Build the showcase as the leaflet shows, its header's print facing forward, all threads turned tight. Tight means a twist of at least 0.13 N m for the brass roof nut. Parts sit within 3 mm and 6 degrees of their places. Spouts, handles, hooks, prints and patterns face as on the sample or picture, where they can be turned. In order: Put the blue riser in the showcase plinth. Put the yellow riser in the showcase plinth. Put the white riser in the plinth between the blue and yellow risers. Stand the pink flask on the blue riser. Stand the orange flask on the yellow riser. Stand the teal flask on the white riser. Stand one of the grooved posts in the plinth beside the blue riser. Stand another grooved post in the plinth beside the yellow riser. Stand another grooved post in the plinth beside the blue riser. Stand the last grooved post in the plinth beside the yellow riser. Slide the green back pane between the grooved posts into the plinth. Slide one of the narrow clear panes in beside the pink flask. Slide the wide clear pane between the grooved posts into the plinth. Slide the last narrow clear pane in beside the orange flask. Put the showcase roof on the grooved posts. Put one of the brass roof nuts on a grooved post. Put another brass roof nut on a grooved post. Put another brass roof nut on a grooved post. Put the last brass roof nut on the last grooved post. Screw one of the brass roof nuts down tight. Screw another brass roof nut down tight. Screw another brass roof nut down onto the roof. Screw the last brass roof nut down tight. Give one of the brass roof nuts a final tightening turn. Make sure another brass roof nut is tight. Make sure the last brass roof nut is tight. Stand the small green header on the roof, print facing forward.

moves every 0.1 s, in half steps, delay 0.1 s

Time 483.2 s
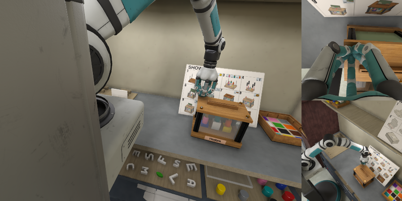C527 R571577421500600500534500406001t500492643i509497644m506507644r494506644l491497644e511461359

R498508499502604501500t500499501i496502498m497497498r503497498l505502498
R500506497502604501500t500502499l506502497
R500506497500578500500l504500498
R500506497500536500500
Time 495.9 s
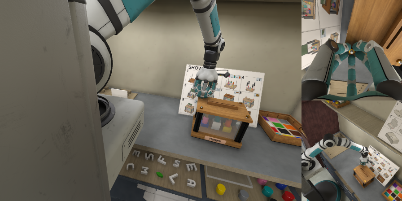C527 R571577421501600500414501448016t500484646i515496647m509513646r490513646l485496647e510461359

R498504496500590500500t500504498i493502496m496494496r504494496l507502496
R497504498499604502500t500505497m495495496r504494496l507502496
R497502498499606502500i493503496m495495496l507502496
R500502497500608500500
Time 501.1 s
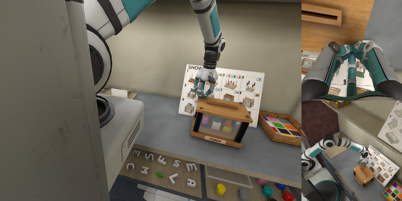C527 R571578421501600501461500592007t500489646i512496645m508509646r494509646l490497645e511461359

R497518498499594502500l505501498
R497518498500606503500l505501497
R497518498500608503500
R497518498499608502500
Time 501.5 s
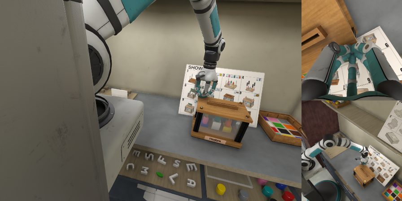C527 R571578421501600501527499596006t500489645i511495645m509508645r495510646l490498645e511461359

R497518498500610500500
R497518498502610501500
R498518499502608501500
R498518499499608502500
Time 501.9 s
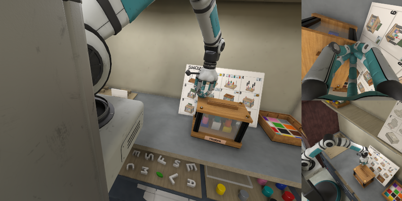C527 R571578421501600501588499547006t500489645i510494645m510507645r497511645l490498644e511461359

R498518499499610502500
R498518499502610501500
R497518498502608501500
R497518498499608502500
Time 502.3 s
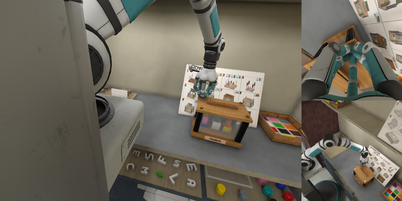C527 R571578422501600501595499469004t500489646i509495644m508505644r498510645l489502644e511461359

R497518498499610502500
R497518498500610500500
R497518498502608501500
R497520498500608503500
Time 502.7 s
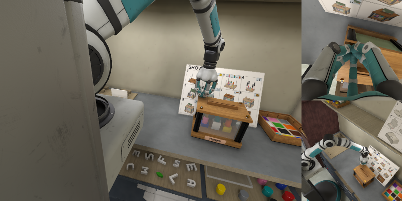C527 R571578421501600501543500410004t500489646i509495644m508505644r499510644l489502644e511461359

R497520498500602503500
R498518499499564502500
R497518500499524502500
hold
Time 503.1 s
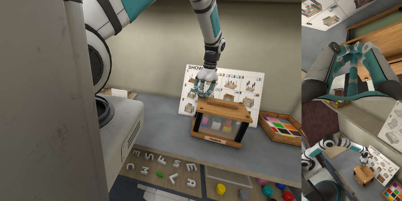C527 R571578421500600500487500401005t500489646i509495644m508505644r499510644l489504644e511461359

R497518498500502500500
hold
hold
R498512499t500503498i497502498m496498498r499495498l504498499
R498508499t500501500i499501500m498499500r500498500l501499500
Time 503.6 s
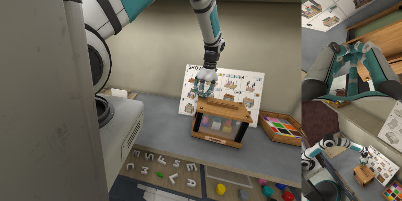C527 R571578421501600501486501401005t500489646i510495645m509506645r499511645l489503643e511461359

R498502499t500500499i501500500m499500500r500501500l499500500
R498498499t500499500m500501500
Rl498499500
R497498498t500500499i501500499m500501499r499501499
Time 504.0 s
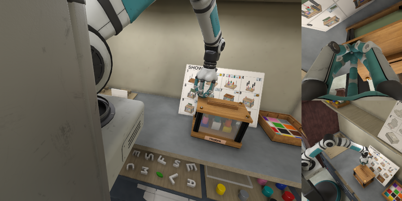C527 R571577421500600500486500401008t500487646i511494645m510507646r498512645l489503643e510461359

Rt500498499i503499499m501502499r498502499l496499500
Rt500495500i504499500m501504500r496503500l495497501
Ri504500501m501505501r494502501l496495502
R500494497i502501502m500504502r495501502l498494503
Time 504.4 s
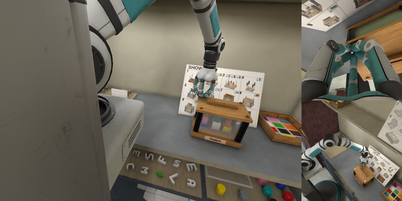C527 R571577422500600500486500401013t500485646i514493644m511509645r496514644l486502644e510461359

R500482497500498500500i502501501m500503501r496500501l499495502
R503470495500486500500i501501501r497500501l499497501
R513466492500450500500
R523466489500416500500l499499500
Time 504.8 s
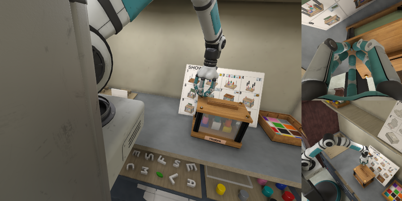C527 R571575421500600500488500401019t500482646i517494646m511513646r491515646l484496646e510459358

R528470488500402500500
R529474487500400500500
R528478488500398500500
R527480490500398500500
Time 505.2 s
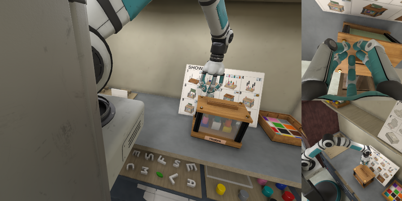C527 R577568419500600500555500417020t500482646i517494646m511514646r490515646l483495646e511459356

R528482488500400500500
R529482487500400500500
R528484488498398499500
R528488488498398499500
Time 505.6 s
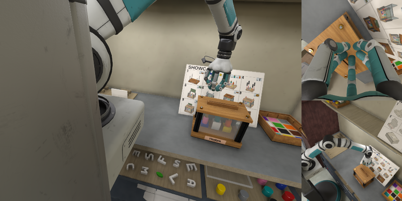C527 R584564417500600501598500478020t500482646i517494646m511514646r490515646l483495646e514460355

R528490488500398500500
R529492487500400500500
R529496487500400500500
R529498487500398500500
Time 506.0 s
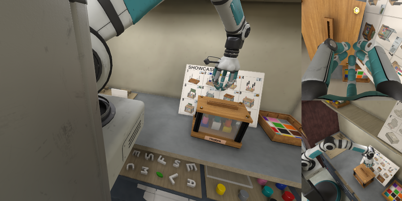C527 R590562415500600500586500551020t500482646i517494646m511514646r490515646l483495646e517462354

R531500488501398498500
R529502487501400498500
R529506487500400500500
R531506488498398499500
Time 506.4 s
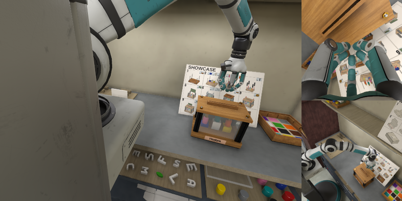C527 R596562413500600501536499593020t500482646i517494646m511514646r490515646l483495646e520466353

R529508487498398499500
R529508487500400500500
R529512487500400500500
R527514487501400498500
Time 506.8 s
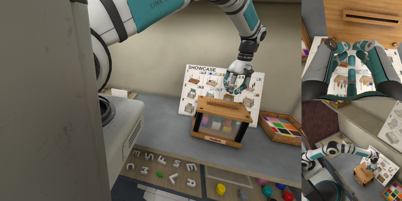C527 R604565410500600500453500588020t500482646i517494646m511514646r490515646l483495646e525472353

R525514489501398498500
R525514489500398500500
R527518487500400500500
R527524487501400498500
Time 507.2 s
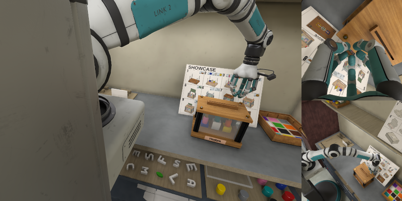C527 R611568408500600500405500531020t500482646i517494646m511514646r490515646l483495646e529478353

R523528489501404498500
R513528492501436498500
R503526495500472500500
R500516497498490499500
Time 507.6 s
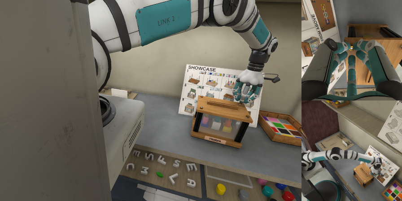C527 R616574406500600501404500471020t500482646i517494646m511514646r490515646l483495646e532485353

hold
hold
hold
hold
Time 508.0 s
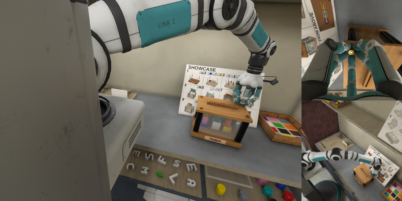C527 R616577405500600500407500464020t500482646i517494646m511514646r490515646l483495646e533487353

R496500499500504500500t500501500i499500500m499500500r500499500l501500500
R496502499500508500500t500504500i496501500m497497500r502496500l504501500
R496502499501514498500
R497500498501528498500t500504500i496501500m497497500r503496500l504501500
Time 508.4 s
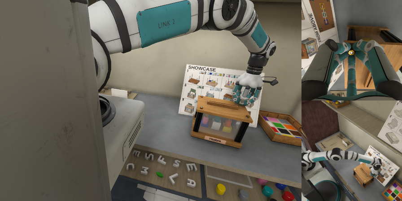C527 R616577406500600500405500468016t500484646i515495647m510513646r490513646l484495646e533487353

R497500498502558501500t500502499i496501498m497497498r502497498l504501498
R497500498502588501500t500507496i489504494m493491494r507491494l511503494
R497500498500602500500t500512492i483506488m490486488r510485488l518505488
R497498498500604500500t500512493i483506489m489486489r510484488l518505488
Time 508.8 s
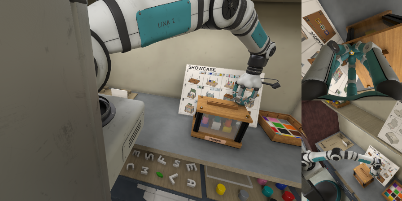C527 R616578406500600501400500508010t500487645i512496645m508510645r493511646l487496646e533487353

R498496499500604500500t500512493i482506488m489485488r510484487l519505487
R498496499500604500500t500513492i481507487m487485487r510482486l521505486
R498496499500604500500i482506488m487486488r510482487l520504487
R498496499500606500500r509482487
